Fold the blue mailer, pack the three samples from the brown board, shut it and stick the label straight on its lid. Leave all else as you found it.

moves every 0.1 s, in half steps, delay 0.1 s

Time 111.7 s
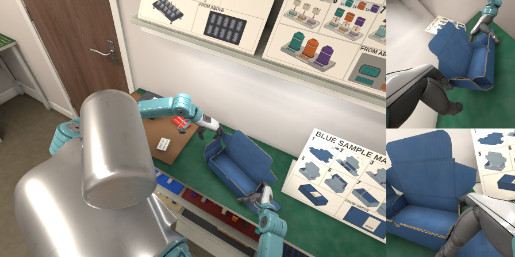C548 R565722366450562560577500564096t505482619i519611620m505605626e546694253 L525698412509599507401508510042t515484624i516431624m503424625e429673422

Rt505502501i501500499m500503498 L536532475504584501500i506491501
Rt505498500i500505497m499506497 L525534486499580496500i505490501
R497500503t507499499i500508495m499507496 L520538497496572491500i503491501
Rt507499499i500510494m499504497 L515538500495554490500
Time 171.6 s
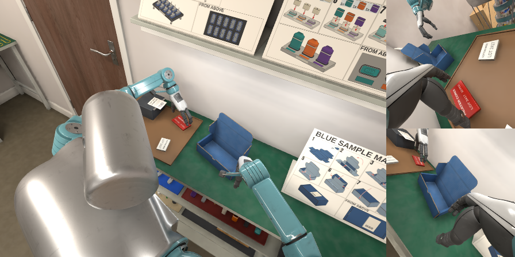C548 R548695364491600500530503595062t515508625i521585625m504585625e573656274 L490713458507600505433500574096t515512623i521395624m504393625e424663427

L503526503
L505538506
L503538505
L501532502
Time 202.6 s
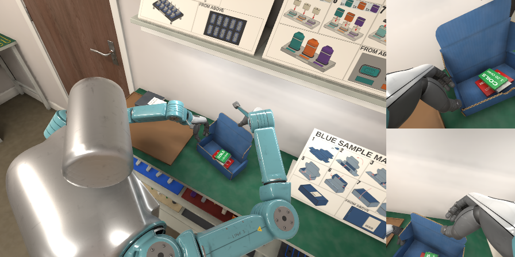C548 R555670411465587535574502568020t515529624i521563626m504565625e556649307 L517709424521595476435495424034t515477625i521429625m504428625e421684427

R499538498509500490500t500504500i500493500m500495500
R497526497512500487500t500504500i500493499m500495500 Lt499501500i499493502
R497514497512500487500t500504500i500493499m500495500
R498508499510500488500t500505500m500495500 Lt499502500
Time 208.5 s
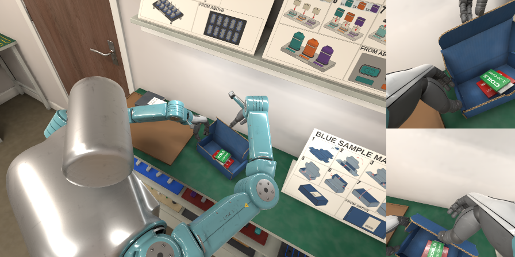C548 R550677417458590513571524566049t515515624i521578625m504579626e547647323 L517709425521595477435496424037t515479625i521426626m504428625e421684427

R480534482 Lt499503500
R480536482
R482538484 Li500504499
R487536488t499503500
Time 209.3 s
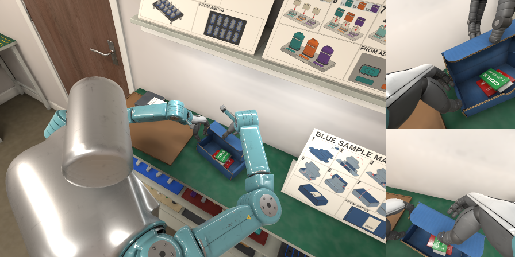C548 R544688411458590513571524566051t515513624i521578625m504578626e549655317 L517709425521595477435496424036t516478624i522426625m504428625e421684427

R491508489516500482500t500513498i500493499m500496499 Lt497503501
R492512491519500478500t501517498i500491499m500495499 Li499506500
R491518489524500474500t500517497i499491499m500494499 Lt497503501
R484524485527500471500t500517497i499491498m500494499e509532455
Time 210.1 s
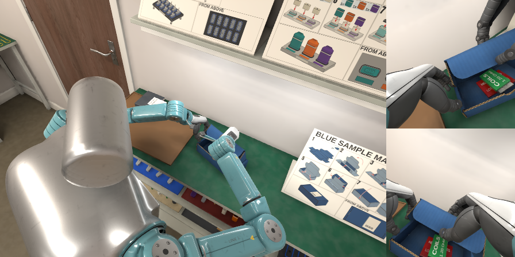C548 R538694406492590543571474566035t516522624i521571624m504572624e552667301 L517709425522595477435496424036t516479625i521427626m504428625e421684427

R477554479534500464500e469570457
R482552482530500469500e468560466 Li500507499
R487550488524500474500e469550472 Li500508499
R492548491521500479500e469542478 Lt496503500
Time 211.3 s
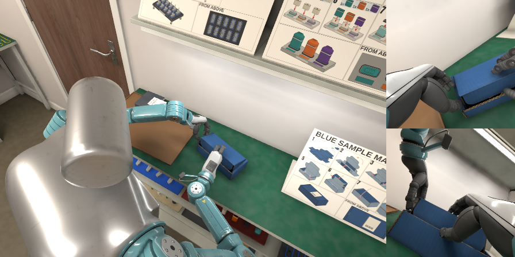C548 R531707400528557577546422542035t515523624i522572625m504574624e540690287 L517709425522595477436496424036t515479624i521427626m504428625e421684427

R503516503489502509500t501509498i499493499m500495499
R501510502473502528500t500501500i500499500m500499500 Li500501500
R498506501458500542500t500501500i500499500m500499500e528466517 Lt495505501i500499501
R498508499455498547500t501501500 Li501498501
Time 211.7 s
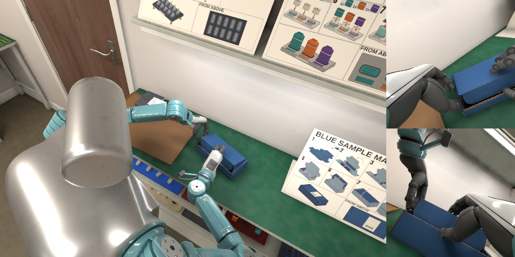C548 R531707399521568570555432549039t514521624i522573625m504577625e543687289 L517710424520595476435494424030t515477624i520435624m504428625e421684427

R501506502457500546500t501502500i499500500m500500501 Lt495505501i501496502
R501502502458500542500t500497501m500497501 Lt495505501i501494502
R501498502461500541500i500501501e525450535 Lt495506501i501493502
R503500503463498539500m499495500 Li501491502
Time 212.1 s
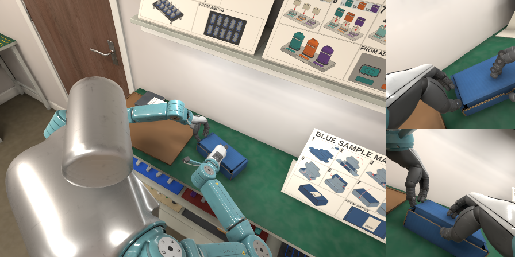C548 R530709398499587549569465563036t515523624i521572625m504577625e547680293 L517710424520595476435494424030t516477624i521436624m504428625e421684427

R503502503466498536500t500499500 Li501490502
R503504505473500529500m499495500 Lt494507501i501488502
R503500505481500522500m500497500 L497520495t494511501i501483502m500497500
R503486503490500512500 L497504497t494513500i501481501m500496500
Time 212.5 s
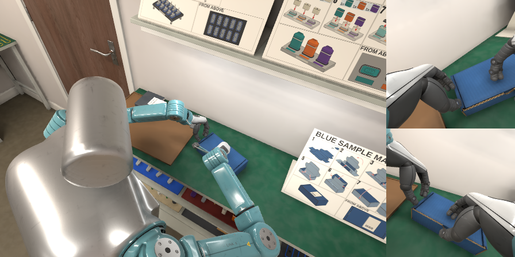C548 R529708398475593528573499568037t515520625i521573626m504572625e550672299 L517710424520595476435494424030t516477624i521435624m504428625e421684427

R510466495 L488476505t495514500i501480501
R523434478m500501500 L473440519t501504500i500482501
R527428471m500502500 L465426525t504496500i500499500
R516456480 L477456514t505494500i499508500
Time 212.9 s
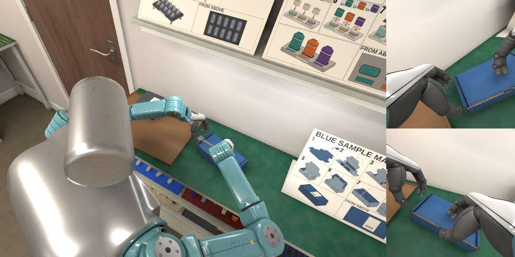C548 R532701396471592524573506568036t515520624i521573626m504571626e552668299 L514704426519595476435493424055t510489625i522414626m504424625e420681429

Li499510499
R502502501 Lt502497499
Li500503500
Lt500499500
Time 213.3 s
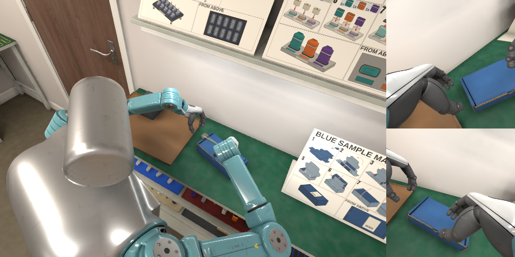C548 R534695394471592524573505568037t515520624i521573626m504573626e554665297 L511698428519595476435493424045t515483625i521423625m504424625e419679431

hold
hold
R498500499
hold
R498500499
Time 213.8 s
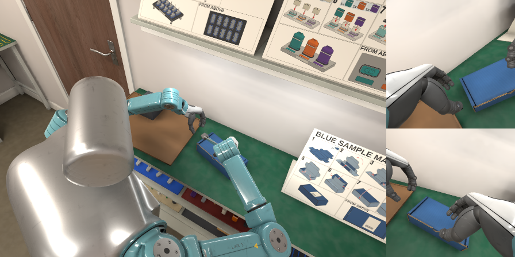C548 R534695393471592524573505568037t515520624i521573626m504573626e554665297 L511698428518595476435493424043t515482625i521424625m504424625e419679431

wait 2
Li500499500
Lt500505501i499493501m500507497
Lt500515501i497483501m500524482
L499500502t500524499i495477499m501529466
Lt500524497i495478497m502523456
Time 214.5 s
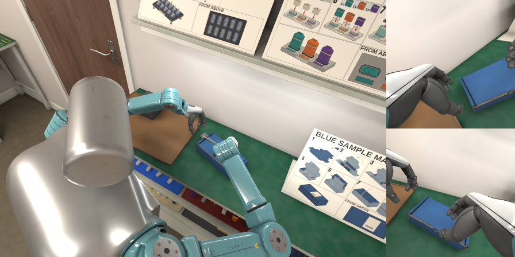C548 R533695393471592524573505568037t515520624i521573626m504573626e554665297 L511698428518595476435493424050t515491626i519412627m504440615e419679431

Lt500517497m502511470
Lm501503484
Lm500501494
Lm500500496
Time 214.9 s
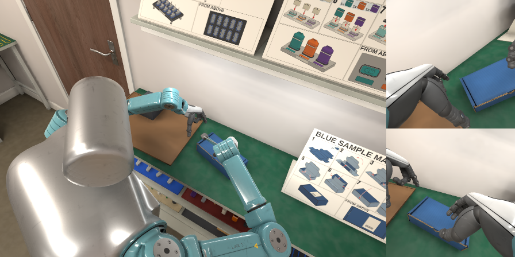C548 R533695393471592524573505568037t515520624i521573626m504573626e554665297 L511698428518595476435493424071t515512623i515395624m506457577e419679431

hold
hold
R509498478t500501500i500499500m500499500e511492478 L483504516t500491502i500509502
R520496452499498498500e517488451 L467506534502496499500t500485502i500514502
R531494424494484492500e521480423 L456508543516478494500t500483501i500516501
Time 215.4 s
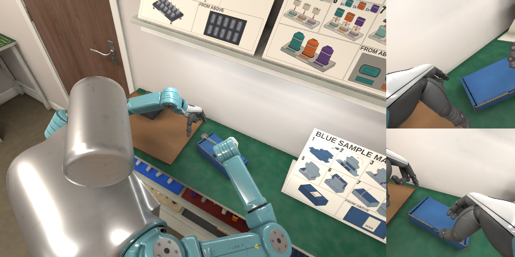C548 R534695392471592524573505568037t515520624i521573626m504573626e555665295 L510698429518595476435493424069t515511623i515396624m506457574e417679432

R538492405492470485500e522470404 L452508542534458491500t500488500i500512500
R543492396489462480500 L454510536543446490500t500489500i500511500
R541492395487456480500 L457508533545440488500t500488500i500512500
R541490395486454477500 L459508534548438487500t500486500i500512500e507530475
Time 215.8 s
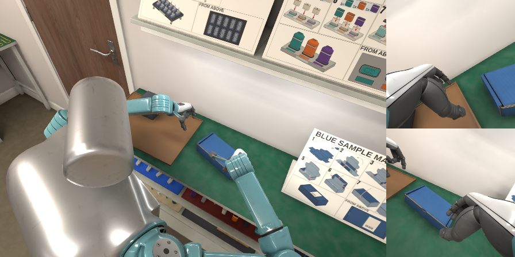C548 R542694373477596515560502580035t515521624i521572626m504572626e559659276 L500700439527596501457513411043t515493624i515414625m506457574e408681431

R541490397486458477500 L459508532550436486500t500489500i500512500e521530473
R535492410490470485500 L461510532550436486500t500491500i500512500
R529496429494482492500 L463512533550436486500t500492500i500506500e537548452
R522498448 L465514535550436487500t500492500i500506500e541564431
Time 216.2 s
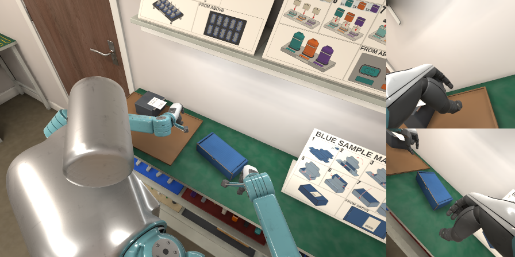C548 R550692351489599501536503593035t515521624i521572626m504572626e557651256 L492701448526585546502547412021t515479624i515429626m506457574e411688425

R515498463498498499500 L465514535550434487500t500497499i500506499e546564415
R508498481 L465514535550434487500t500499500i500503500e555554412
L466514536547440489500t500498499i500503499e559538419
R502500501 L466516536533456493500t501491498i501508498m500499498e539522445
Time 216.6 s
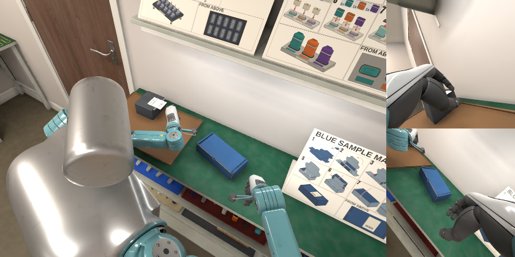C548 R553691342491600500532503595035t515521624i521572626m504572626e555648247 L482703459500557582547572450012t515473624i515436625m506457574e423702405

L466516536520476495500t500501500i499500500m500499500e515512471
L470514531509490498500t500496499i500505499m500500499e497510482
L477516522t499503501i499495501m500500502e491510483
L488510513t500501501e495506488
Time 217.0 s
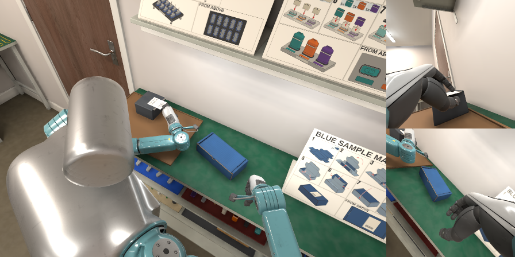C548 R554691343491600500532503595035t515521624i521572626m504572626e555648247 L476705465488546588556576468008t515470623i515439625m506456573e424704401

Le499504496
hold
hold
hold
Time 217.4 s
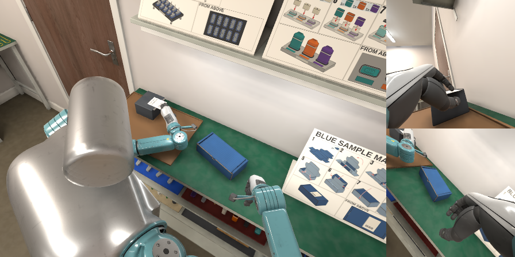C548 R554691343491600500532503595035t515521624i521572626m504572626e555648247 L474707467488546588556576468010t515471624i515436625m506456575e423705400

hold
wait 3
L479502508500508500500t500499500i500501500e466508494
L458502517500516500500t500497500i500502500e436514492
L455500520t500496499m500500499e440510497
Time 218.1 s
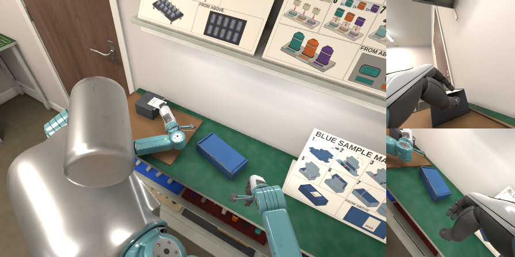C548 R554691343491600500532503595035t515521624i521572626m504572626e555648247 L470707469492547588554576464009t515470624i515437625m506456575e417706399

L467498520t501492498i501506498m500500497
R501500498 L481500513t500499500i500501500m499500500
L488500507t500497499i500503499m500500499
Lt499502501i499498501m500500502
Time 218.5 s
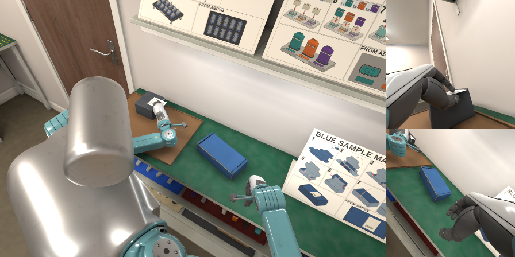C548 R554691342491600500532503595035t515521624i521572626m504572626e555648247 L465707472494546588553576464003t516466624i516440625m506456573e412706399

Lt499498501i500502501m500500501
Lt500499501
Lt500496500i500504500
Lt500495500i501506500
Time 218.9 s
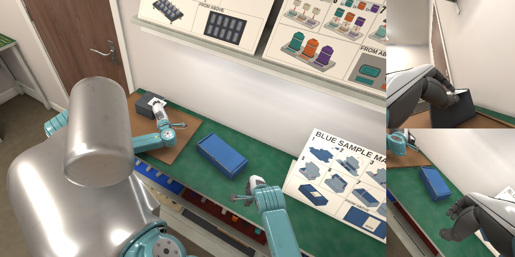C548 R554691342491600500532503595035t515521624i521572626m504572626e555648247 L465706472494546588554576464001t515465624i516441626m506456574e411706400

Li501506500
Lt500496500i500501500
Lt500498500i500502499
Lt500497499i501508498m500500499
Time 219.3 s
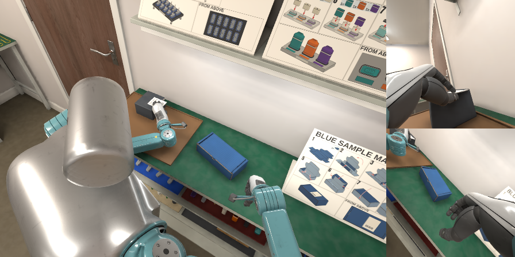C548 R553691342491600500532503595035t515521624i521572626m504572626e555648247 L465706472494546588554576464000t515461625i516443626m506456574e411706400

Lt501494497i502512496m500500497
Lt501491496i502515495
L499502502500502500500t501492497m500500497
Li502512496m500500497
